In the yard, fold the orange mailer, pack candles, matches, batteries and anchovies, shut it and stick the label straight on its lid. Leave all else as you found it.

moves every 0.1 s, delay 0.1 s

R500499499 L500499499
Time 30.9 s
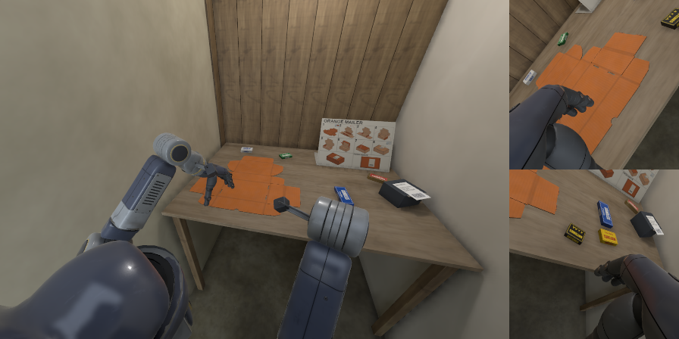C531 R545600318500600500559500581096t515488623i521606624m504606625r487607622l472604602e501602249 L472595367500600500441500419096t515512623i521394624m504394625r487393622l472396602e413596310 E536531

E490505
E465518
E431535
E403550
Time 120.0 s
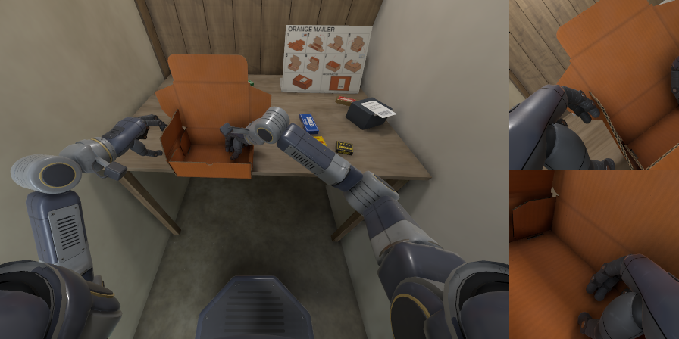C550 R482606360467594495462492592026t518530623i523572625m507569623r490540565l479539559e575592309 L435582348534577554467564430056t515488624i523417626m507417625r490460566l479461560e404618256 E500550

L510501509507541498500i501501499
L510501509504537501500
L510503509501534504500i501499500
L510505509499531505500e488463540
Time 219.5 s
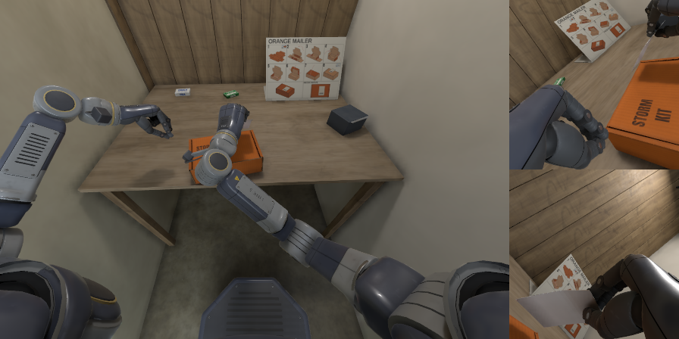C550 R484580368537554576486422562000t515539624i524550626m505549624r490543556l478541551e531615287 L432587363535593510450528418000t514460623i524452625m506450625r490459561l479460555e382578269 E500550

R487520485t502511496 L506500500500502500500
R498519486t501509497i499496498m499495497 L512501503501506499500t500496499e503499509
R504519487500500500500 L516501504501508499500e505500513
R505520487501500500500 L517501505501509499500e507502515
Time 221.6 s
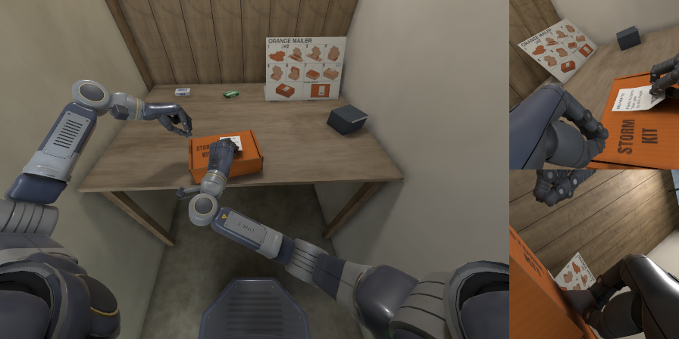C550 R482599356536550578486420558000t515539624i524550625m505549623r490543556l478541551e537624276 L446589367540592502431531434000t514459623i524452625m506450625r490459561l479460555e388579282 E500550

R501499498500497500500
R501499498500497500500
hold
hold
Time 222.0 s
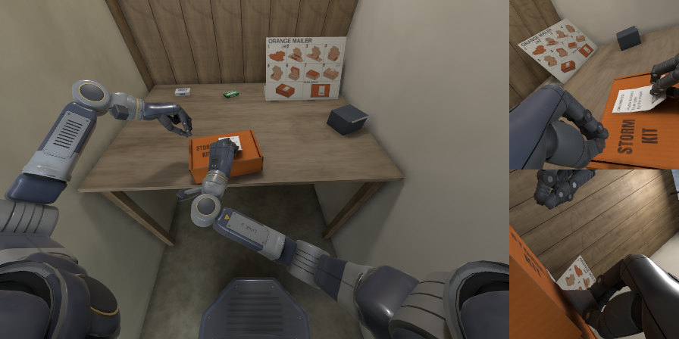C550 R482599356533550580484420557000t515539624i524550625m505549623r490543556l478541551e538625275 L446589367540592502431531434000t514459623i524452625m506450625r490459561l479460555e388579282 E500550

L534503503500501503500e507495513
L567506506499501506500e515488527
L574509505498501507500e519486531
L560512503498501506500
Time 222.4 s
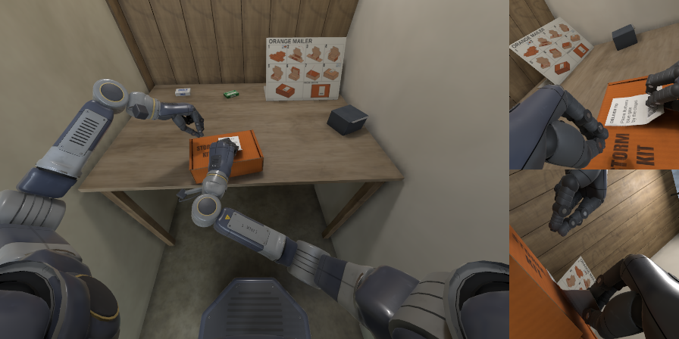C550 R482599356533550580484420557000t515539624i524550625m505549623r490543556l478541551e538625275 L466592369533594499428525435000t514459623i524452625m506450625r490459561l479460555e393575290 E500550

L542514501499501504500
L527516499500500502500
L513519498
L505520498
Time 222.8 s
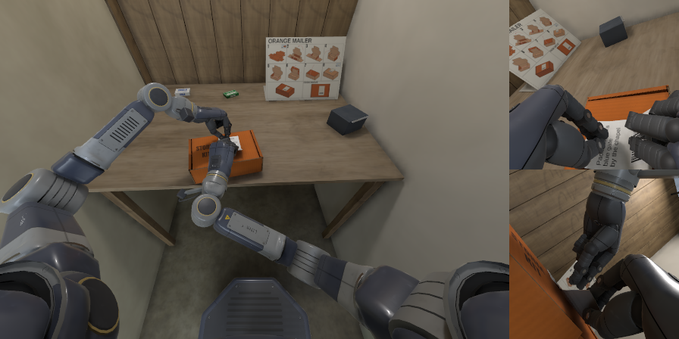C550 R482599356533550580484420557000t515539624i524550625m505549623r490543556l478541551e538625275 L479598369529596498427521435000t514459623i524452625m506450625r490459561l479460555e399576295 E500550

L501513498
Rt501510497i499496499m500493496 Lt500492497i500501499m500502499
Rt501512496i499495498m500492495 L501508498t502481493i498506497m499508496
Rt501513495i498494498 Lt504471486i496511494m498513493r500499498l500499499
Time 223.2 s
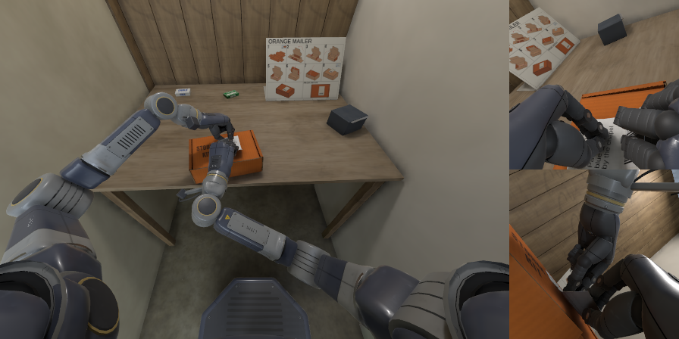C550 R482599356533550580484420557000t515538624i524550625m506550623r490543556l478541551e538625276 L479601370530595499428522435000t515457623i524453625m506450624r490459561l479460555e399578295 E500550

Rt500508497i499497499m499494497 Li496511494r500500497l500499498
R501498499t500503499i500499500m499498499 Li496510494r500499497
R501497499t500499500i500501500m500501500 Li497511494r500499497l500499498
R501495498t500498500i500504500m500502500 Lt504473487i498514493l500499498
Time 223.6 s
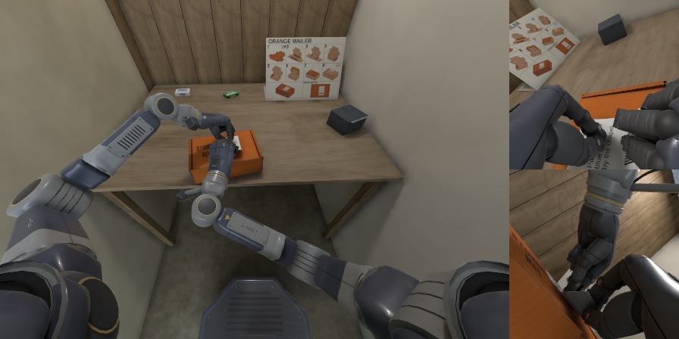C550 R482599356533550580484420557000t515538624i524550626m506550624r490543556l478541551e538625276 L479601370530595499428522435000t516455623i524452625m508451623r490458558l478459553e399578295 E500550

R501495498t500497500i500504500m500504500 Li494510495r499499498
R501495498t499496500i500502499m500505500 Lm497511494
R501495497500499500500t499488500i501517500m500514501r500498504l500500503 Li495514493
Rt498484499i501518500m500516501r500499504l500499503 Li494512494
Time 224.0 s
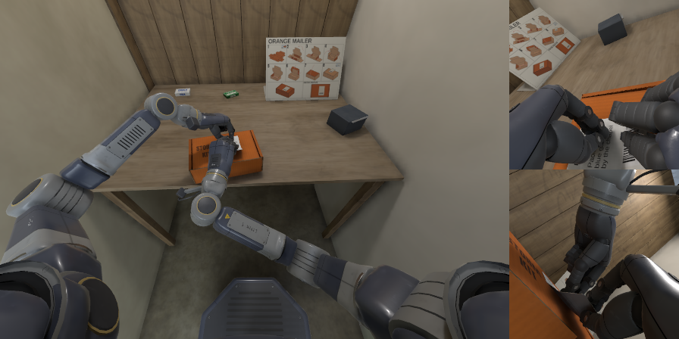C550 R482597356533550580484420557010t517531625i523553625m507557624r490542556l478541552e538625276 L479601369530595499428522435000t516453622i526453624m507450623r490457556l478458551e398578295 E500550

Rt497485499i500515501m500513502r500498507l501498506 Lt503476487
R500498497t496488499i500508500m500506501l500499503 Lm498512494
Rt495491499r500500504l500500503
Rr500500502l500500502 Li495512494
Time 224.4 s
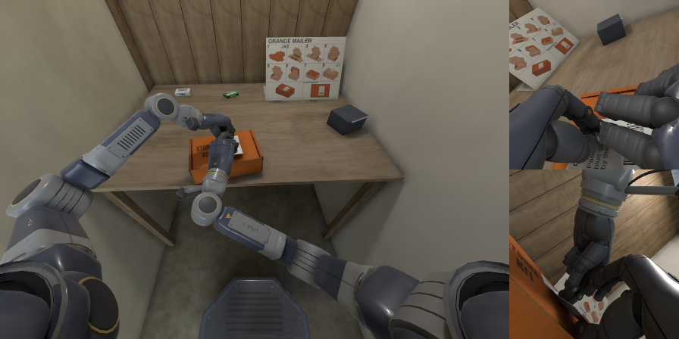C550 R482597356533550580484419557035t518519624i524569626m507569625r490540563l478540556e538625276 L479602369530595499427522435000t516453622i525452625m507451623r490457556l478458551e398578295 E500550

R501498494t494495500r500500502 L500506499
R502497491t494496500
R504497487t494497500r500500502l501500501
R505497484t496501500
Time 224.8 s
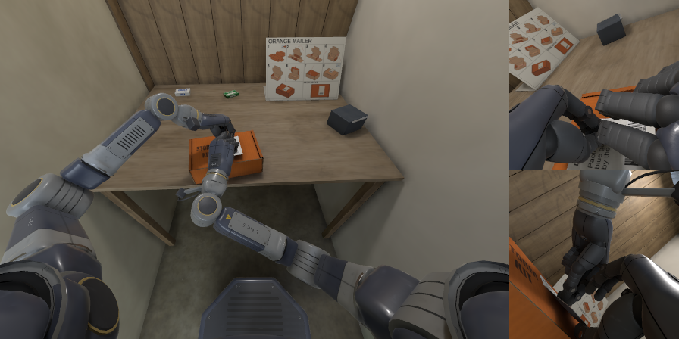C550 R483596353533550580484419557040t512515623i524570625m507569625r490540565l478540558e538625275 L480602369530595499427522435000t516453622i525452625m507451623r490457556l478458551e398578295 E500550

R506496481498500500500t502507501
R509493479496499500500t503508501l500499501
R523489487491491504500
R537486498488483509500t501503500 L499505500
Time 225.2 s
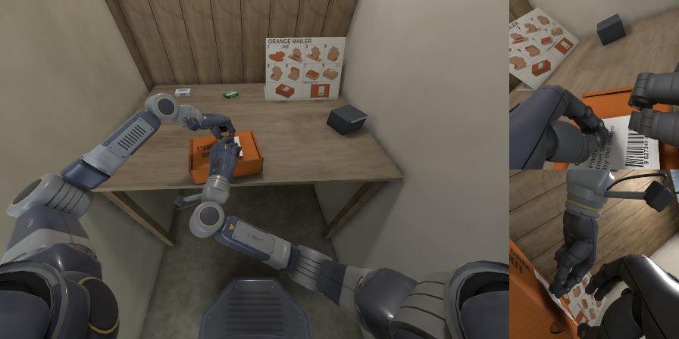C550 R486594346530554579482422560033t514522624i524570625m507569625r490540566l479539560e542628271 L480602369530595499427522435000t516453622i525452625m507451623r490457556l478458551e399578295 E500550

R544484503488480511500 L500500498e498495500
R543484503488480512500 L501493494t503479489i496510495m498510496r500499499l500499499
R539484502488481512500 L504491483t502488493i497506497m498506498r500499498l500499498
R536484501489483511500 L507492470t501497498i499502500m497502500r500499498
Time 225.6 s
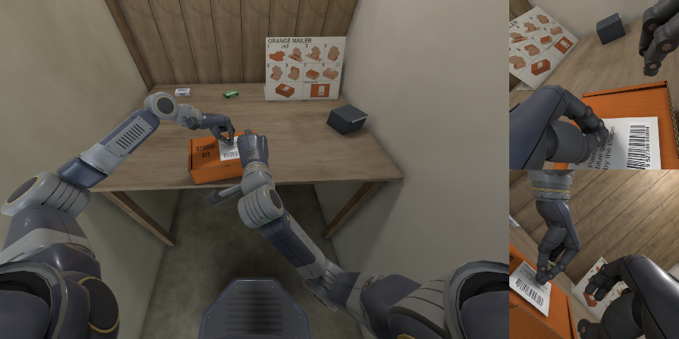C550 R505587347494572569475432569031t515523624i524570625m506569625r490540566l479539560e551631265 L480599366529596498427521435000t516452622i525451625m507451624r490456555l478457550e397576294 E500550

R535485501489484511500 L507498468t500504500i499499501m498498501
R535487502487483511500 L505508479m499498501r500501502l501501502e494503491
R533488502487484511500 L503515491r500502504l501502503
R521491500492489507500 L502511496r500502504l501502504
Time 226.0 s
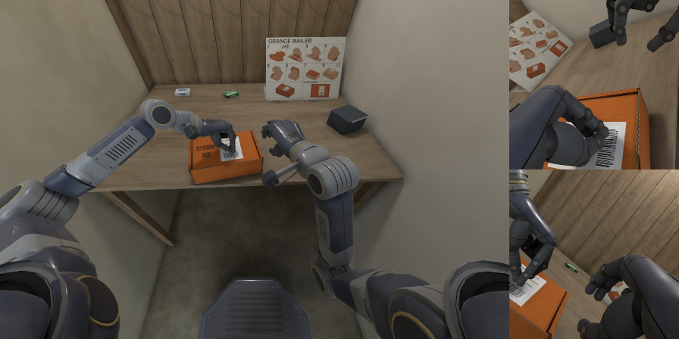C550 R517583348471579553469439573031t515523624i524570625m506570625r490540566l479539560e557627275 L482601357530595498427521435000t515456622i525449626m505450624r490457555l478458550e393578289 E500550

L501506497r500501503l501501503
L500498500499501501500r500500502
L499491505r500500502
L497491516l500500501
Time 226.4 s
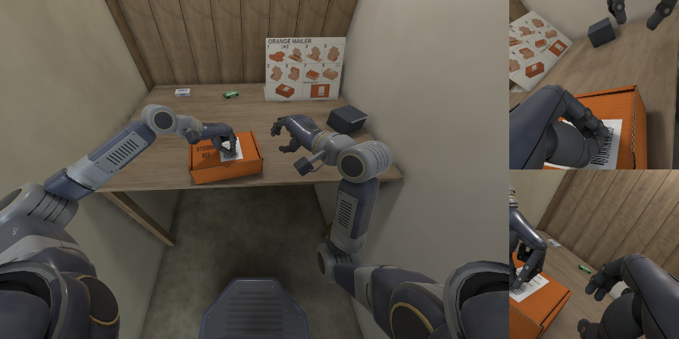C550 R520581347464580548467441574031t515523624i524570625m506570625r490540566l479539560e558627276 L482601357529596498427521435000t515456622i525449626m505449625r490458559l479459554e394577290 E500550

L495496522
L496506518
L497513510m501501500
L499510504
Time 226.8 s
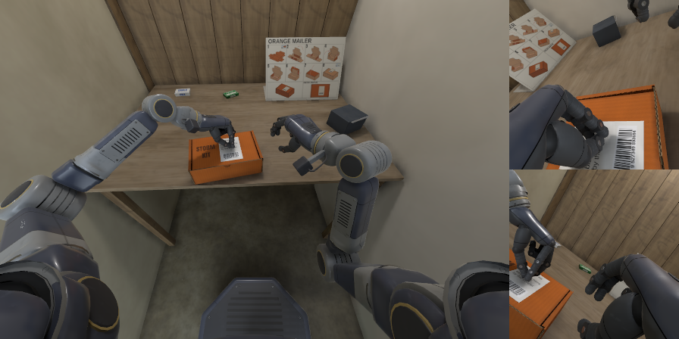C550 R520581347464580547467441574031t515523624i524570625m506570625r490540566l479539560e558627276 L480601365529596498427521435000t515456622i525449626m505450624r490458560l478459555e397578293 E500550

L498506502
L498499503e500494503
L497493507
L495492517
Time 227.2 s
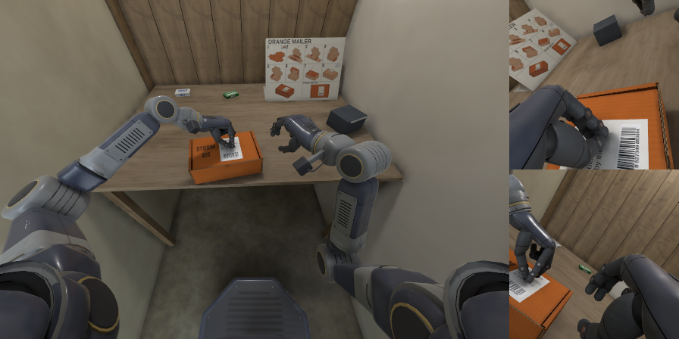C550 R520581347464580547467442574031t515523624i524570625m506570625r490540566l479539560e558626277 L480600367529596498427521435000t516457622i525449626m506450625r490458560l478459555e397576295 E500550

L494496523
L496505517
L499512508
L499510503
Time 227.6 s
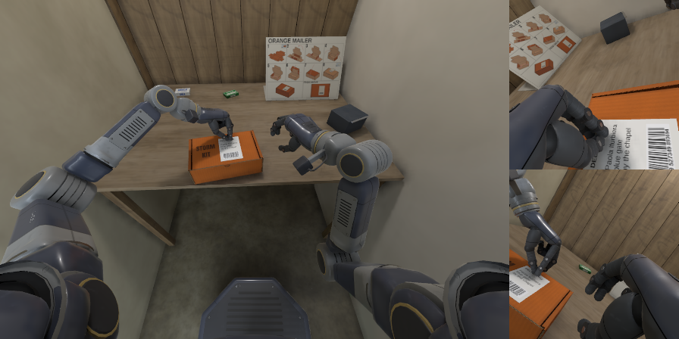C550 R520581347464580548467441574031t515523624i524570625m506570625r490540566l479539560e558626277 L478601375530595498427522435000t516457622i525449626m506451624r490458560l478459555e401577298 E500550

R500500500 L498507501
L499499500
L499491499e498490501
L500490498e498490501
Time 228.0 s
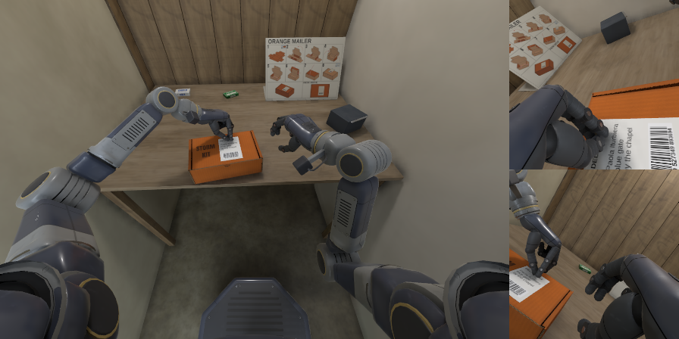C550 R520581348464580547467442574031t515523624i524570625m506570625r490540566l479539560e558626277 L478600375529596498427521435000t516457622i525449626m506450625r490458560l478459555e401575298 E500550

Le499496500
hold
hold
Lm500501500
